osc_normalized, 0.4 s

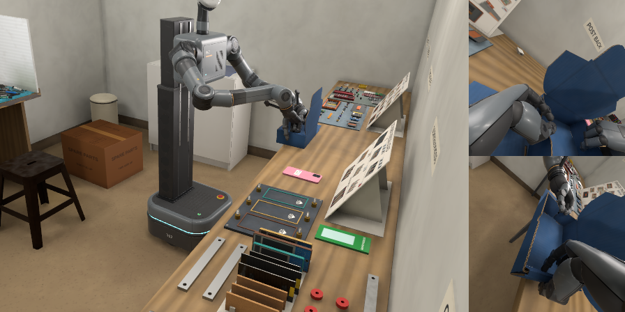R 622 -89 860, 16 -27 -95, 30 93 -22, 7, tips 16 30 122, 25 64 124, 6 45 70, -13 41 62. L 619 112 878, 14 -97 -17, -97 -17 17, 0, tips 20 -35 123, 24 -52 122, 6 -44 74, -13 -41 65. Base. Camera 1228 -1764 1574, -43 80 -43, 86 50 7

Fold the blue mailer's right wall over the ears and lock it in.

[-0.001, -0.020, 0.017, -0.068, -0.016, -0.060, 1.00, 0.002, 0.047, -0.013, -0.006, -0.039, -0.013, 0.000, 0.000, -0.008, 0.000, 0.001, -0.006, 0.000, 0.000, 0.000, 0.000, 0.000, 0.000, 0.90, 0.000, 0.000, 0.000, 0.000, 0.000, 0.000, 0.000, 0.000, 0.000, 0.000, 0.000, 0.000, 0.000, 0.000, 0.000]
